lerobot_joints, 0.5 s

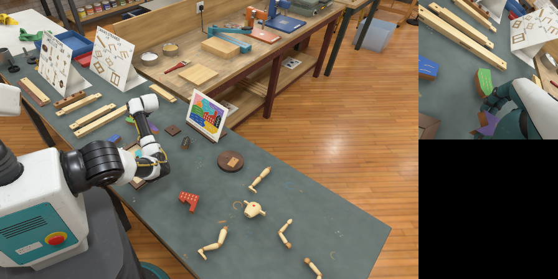R joints 24 27 88 34 -74 -12, 555 -385 973, 3 0 -100, 98 18 2, 30, tips 15 22 124, 24 66 126, 6 67 126, -10 41 57, -21 40 52. Torso joints 453. Base. Camera -519 -246 1887, 64 -30 -71, -43 -90 0
{"j1.pos": 23.7, "j2.pos": 27.5, "j3.pos": 87.7, "j4.pos": 34.1, "j5.pos": -73.8, "j6.pos": -11.6, "grip.pos": 31, "thumb_x.pos": 15.4, "thumb_y.pos": 21.9, "thumb_z.pos": 124.5, "index_x.pos": 23.9, "index_y.pos": 66.0, "index_z.pos": 125.5, "middle_x.pos": 6.5, "middle_y.pos": 67.3, "middle_z.pos": 125.6, "ring_x.pos": -9.6, "ring_y.pos": 40.5, "ring_z.pos": 57.4, "little_x.pos": -21.1, "little_y.pos": 40.1, "little_z.pos": 52.2, "t1.pos": 452.9, "forward.pos": 0.0, "left.pos": 0.0, "turn_left.pos": 0.0}

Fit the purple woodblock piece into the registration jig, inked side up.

{"j1.pos": 9.9, "j2.pos": 22.5, "j3.pos": 107.4, "j4.pos": 31.1, "j5.pos": -78.2, "j6.pos": -10.1, "grip.pos": 15, "thumb_x.pos": 17.0, "thumb_y.pos": 41.7, "thumb_z.pos": 119.5, "index_x.pos": 22.5, "index_y.pos": 56.4, "index_z.pos": 123.4, "middle_x.pos": 6.0, "middle_y.pos": 57.5, "middle_z.pos": 122.3, "ring_x.pos": -10.6, "ring_y.pos": 42.1, "ring_z.pos": 55.9, "little_x.pos": -21.4, "little_y.pos": 41.9, "little_z.pos": 50.6, "t1.pos": 452.9, "forward.pos": 0.1, "left.pos": -0.1, "turn_left.pos": 0.0}
